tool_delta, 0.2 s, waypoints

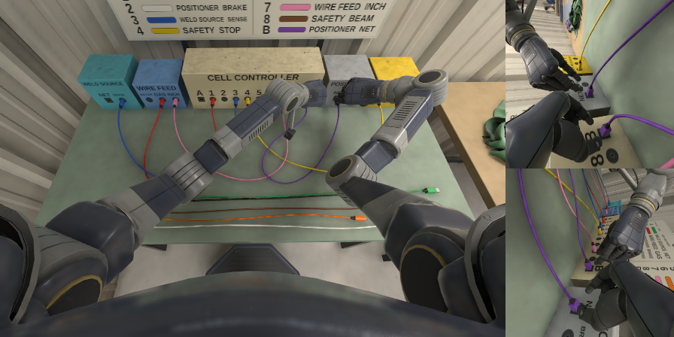R 307 530 525, -4 76 65, -100 -6 1, 11, tips 18 29 124, 16 66 126, 7 44 66, -10 42 58, -21 40 52. L 183 532 531, -1 69 72, -100 2 -3, 12, tips 17 -29 124, 15 -67 126, 6 -44 65, -10 -41 58, -22 -40 52. Base. Head 0 63. Camera 620, 0 89 45, 100 0 0

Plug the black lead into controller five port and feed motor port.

R513496469510500512501t498499500i499500499m499500506r500499507l500499503 L509523467491501491501t498501500i499501499m500502506r500501505l501502504 B500500500
